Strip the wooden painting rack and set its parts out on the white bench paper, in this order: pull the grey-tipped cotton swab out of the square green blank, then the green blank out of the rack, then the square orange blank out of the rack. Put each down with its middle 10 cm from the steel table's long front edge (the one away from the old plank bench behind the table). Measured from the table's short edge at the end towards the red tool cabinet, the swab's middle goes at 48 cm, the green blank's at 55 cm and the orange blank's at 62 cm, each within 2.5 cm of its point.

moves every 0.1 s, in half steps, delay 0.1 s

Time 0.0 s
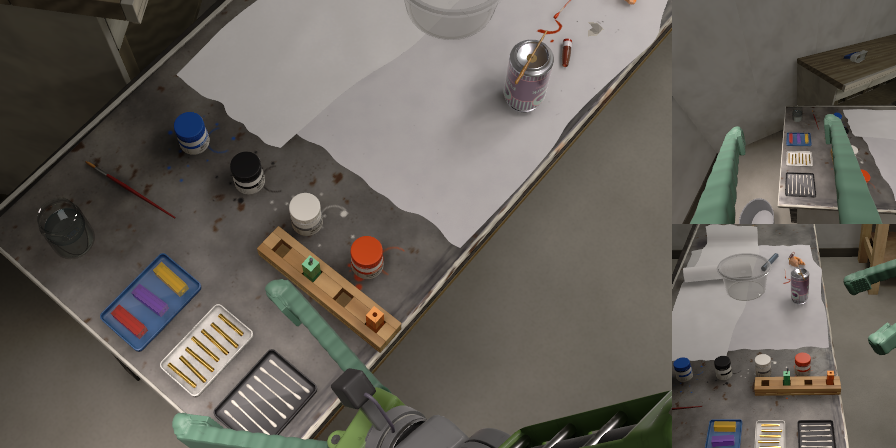C566 R463754326430551550555494583140e575632276

hold
R502506506499502498500
R504518518499504498490
R507534531499506496500
R513550546497512492474
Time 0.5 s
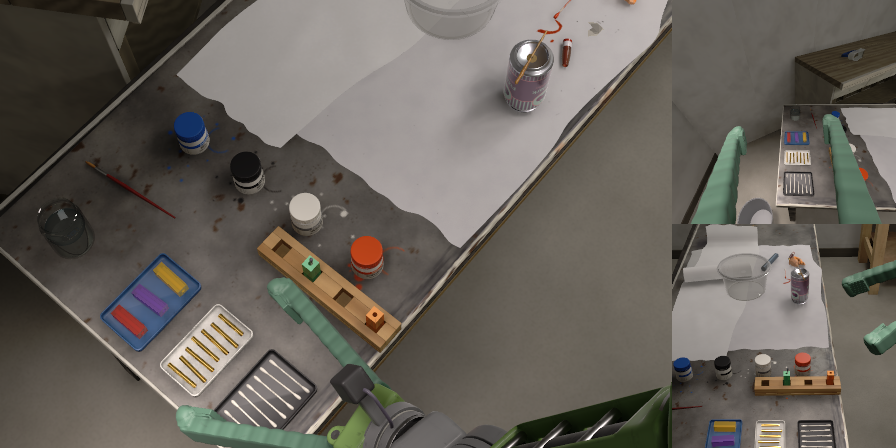C566 R464757328432552551557494582132e574633277

R517564558495518493500
R520574565493522494460
R521578569493524494466
R521578569492524496460
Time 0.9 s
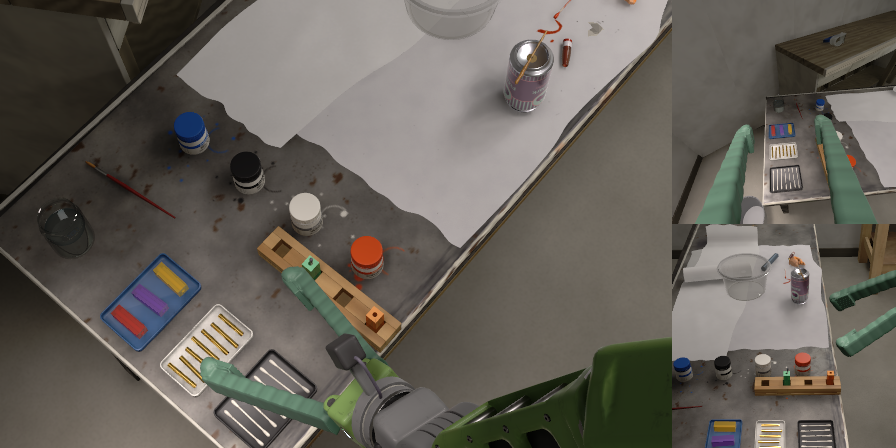C566 R467771341442558557567494574105e562638282

R520578567493526498460
R518578568495526498460
R520578567496526500463
R520578567496526500469
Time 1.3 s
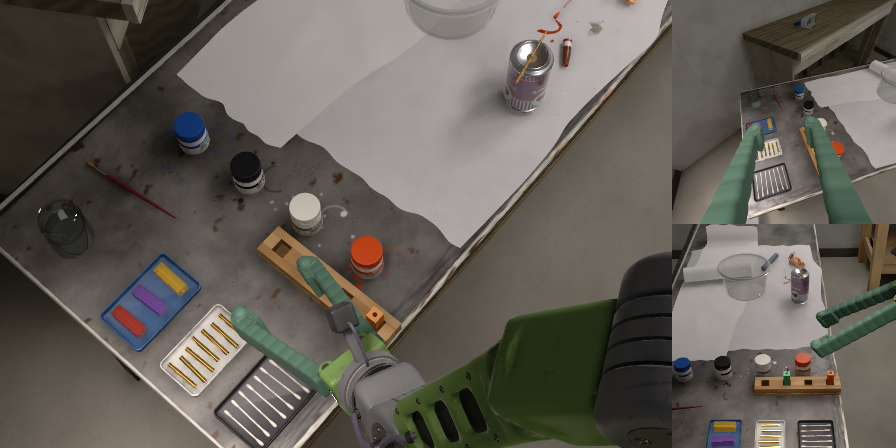C566 R472788356454562564580496560069e548647290

R520580565496526501500
R519582563496526501500
R519582563497524503500
R519580563499522503500
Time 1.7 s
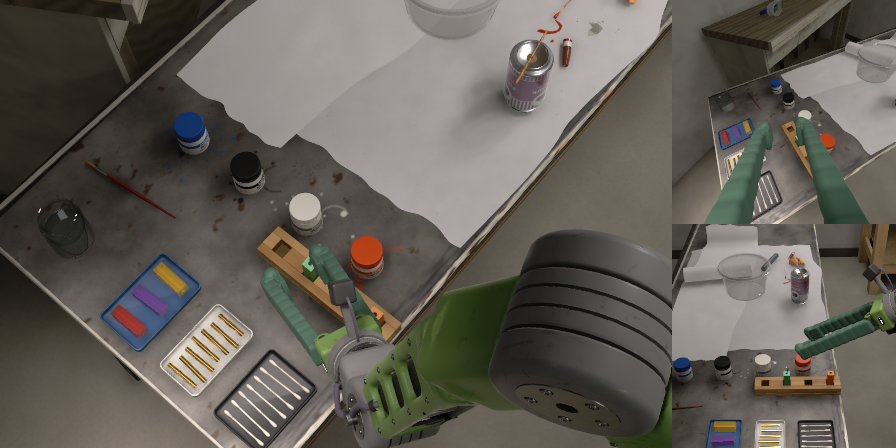C566 R476806371467564570590499543042e535661300

R518576555498518501500
R515570548498514501500
R511554536500510500500
R506538523
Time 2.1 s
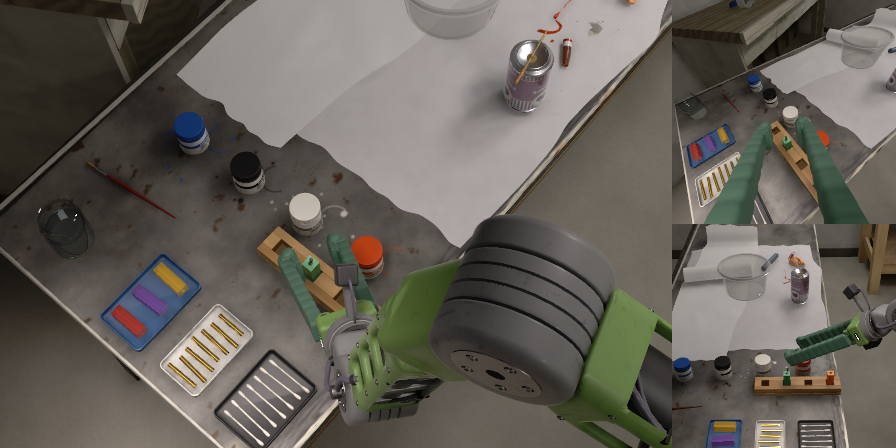C566 R479821381475564572595500532042e527675309

R502520512500502500500
R501508504
hold
hold
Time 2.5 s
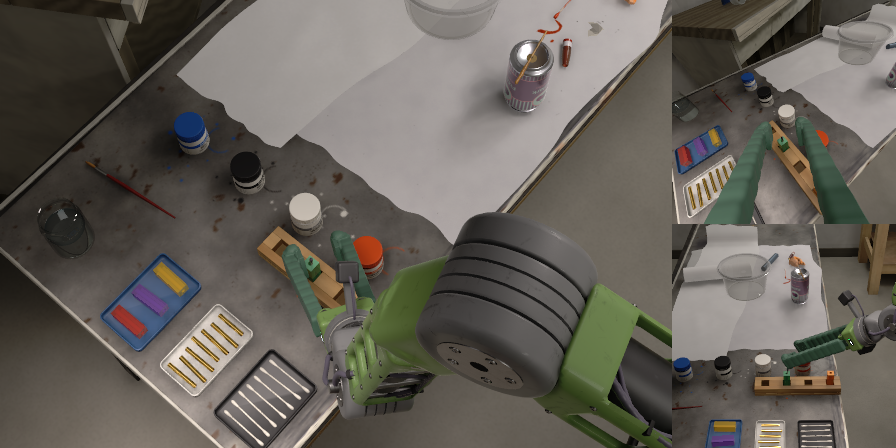C566 R480826385477564573595500530042e525681312

R500500500
R498508505
R493520509
R488532513
R486538514
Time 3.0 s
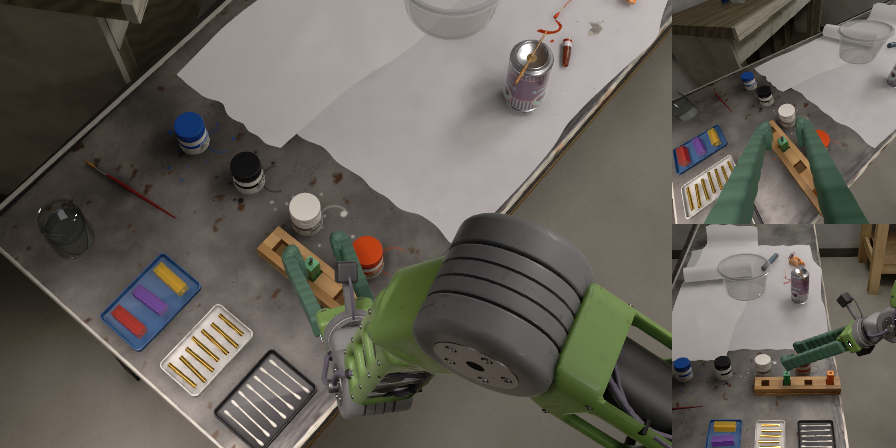C566 R480828385477564573595500530042e524683313

R487538511
R492534507500498500478
R497526503
R499520503
